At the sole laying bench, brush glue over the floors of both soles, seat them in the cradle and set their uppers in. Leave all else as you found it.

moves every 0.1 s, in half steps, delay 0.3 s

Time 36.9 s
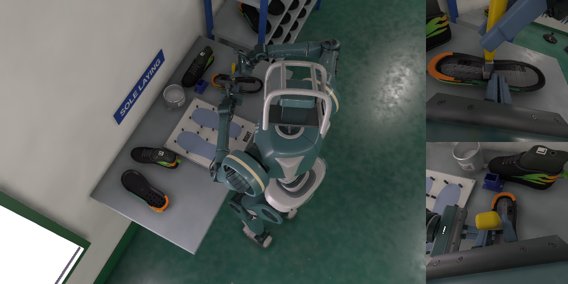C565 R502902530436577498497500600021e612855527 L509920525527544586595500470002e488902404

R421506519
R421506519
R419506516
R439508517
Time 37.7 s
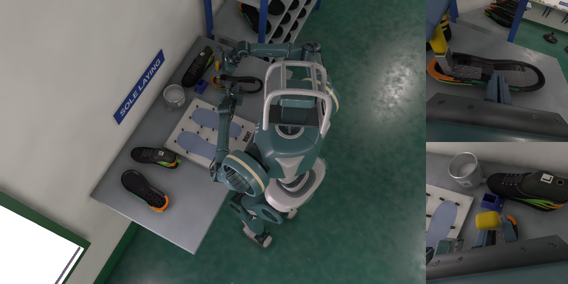C565 R478902535438578497497501600021e588862529 L509920525527544586596500470002e488902404

R581508481
R581506481
R581506481
R566506487
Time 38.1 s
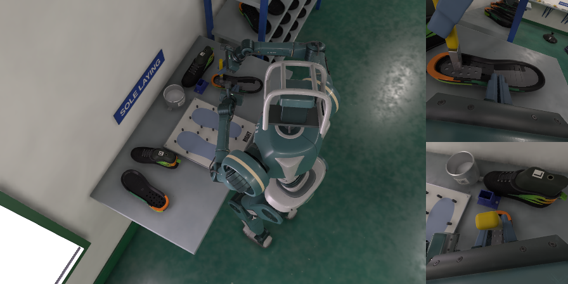C565 R490902535436577498497500600021e601860529 L509920525527544586595500470003e488902404

R534506494
hold
hold
R503506501 L498492501
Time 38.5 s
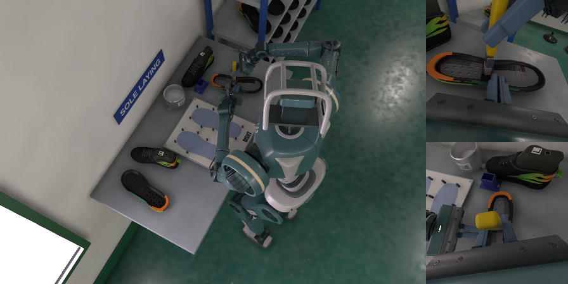C565 R502902532436577498497500600021e613856527 L509920525527544586596500470003e488902404

L494474499
L472456502
L449460503
L430478507
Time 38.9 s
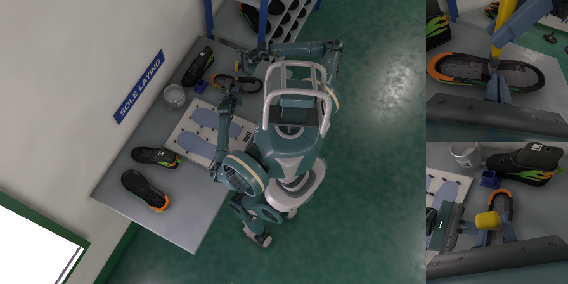C565 R503902532437577498497500600021e613856527 L508917525527545585596500470003e488902404

R503504501 L428500508
R501484502 L451518506
R496462501 L482526505
R468440492500498500500 L498530504
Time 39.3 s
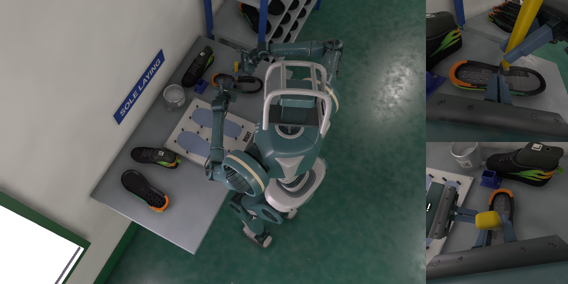C565 R503902532437578498497500600021e613856527 L496912526527545585595500470003e479898405

R436442481500496500500 L501528502
R411454476500494500500 L500526500
R397468473501494502500 L500526500
R394478473501494502500
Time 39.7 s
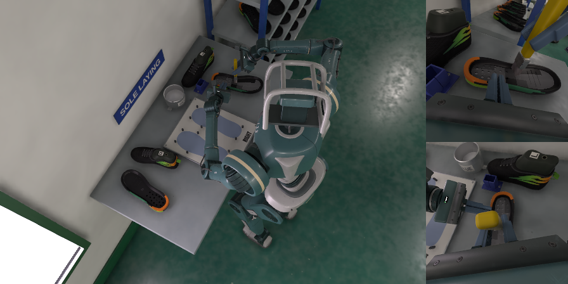C565 R499894531438578497496501600021e606855529 L493917527527545585595500470003e479898405

R393480471500494500500
R392480472500492500500
R393478471501492502500
R394478473501494502500
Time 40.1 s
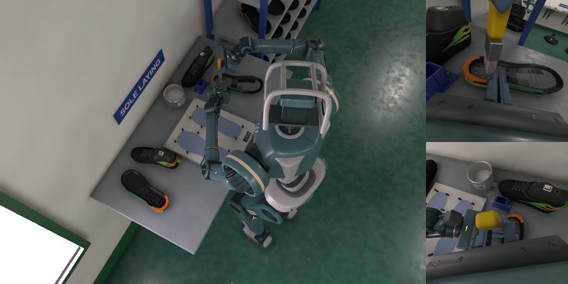C565 R478887525438578494491501600021e583858530 L493918527527543586595500470003e479898405

R394478473500494500500
R394478473500494500500
R394482473500494500500
R397498473501494502500
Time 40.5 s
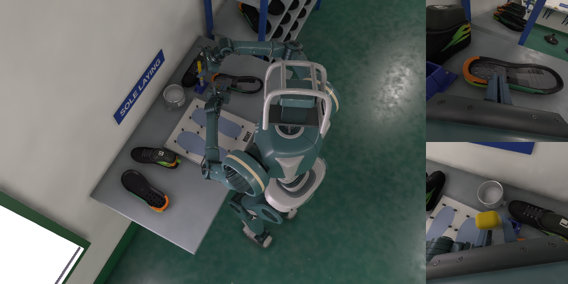C565 R456882519438578491486501599021e560856526 L494918527527544586595500470003e479898405

R407520474501494502500
R433552483
R461574493
R483584500
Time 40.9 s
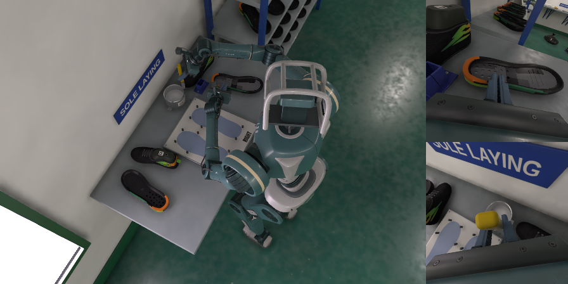C565 R434880512439578488481501598021e539852516 L493918527527544586595500470003e479898405

R490578500
R493560500
R494540499
R498522501
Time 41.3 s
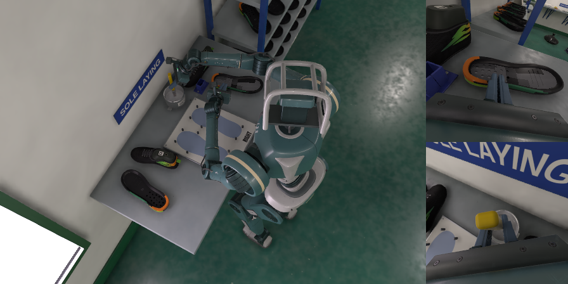C565 R426896510439578487480500598021e535857509 L493918527527544586595500470003e479898405

hold
hold
hold
R498482501
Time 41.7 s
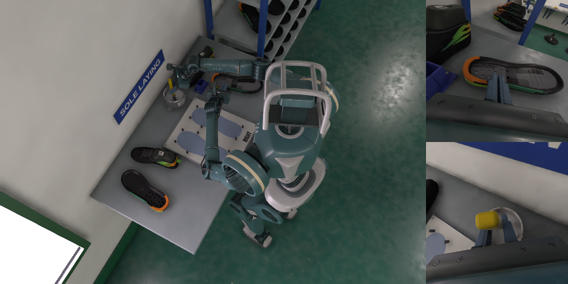C565 R425902510438578487480500598021e534859508 L493918527527544586595500470003e479898405

R498466501
R499462503
R501474502
R498476501
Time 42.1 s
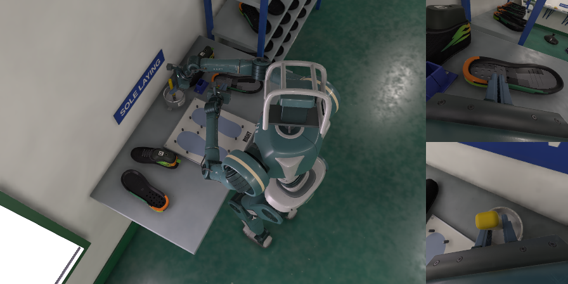C565 R425898510438578488480500598021e534858508 L493918527527544586595500470003e479898405

R498478501
R498478501
R500480500
R500478500
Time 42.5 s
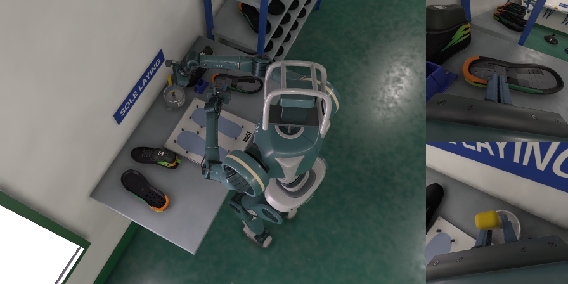C565 R425893510438578488480500598021e534855509 L493918527527544586595500470003e479898405

R501476502
R502464503
R511456505500498500500
R534458511500492500500
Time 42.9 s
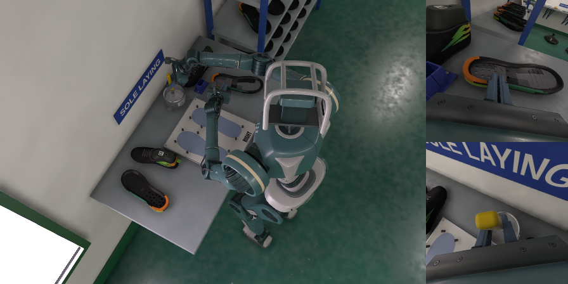C565 R425889510438578487480500598021e534853510 L493918527527544586595500470003e479898405

R558472518499486498500
R581492527497480499500
R595506530497476499500
R605516533499474498500
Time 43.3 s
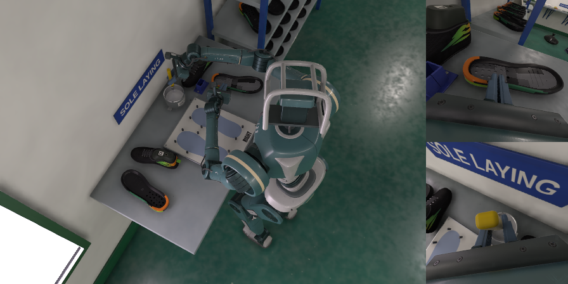C565 R432880512439578485475500597021e540851516 L493918527527544586595500470003e479898405

R603516531499472498500
R603518531499472498500
R603516531500472500500
R605516533499474498500
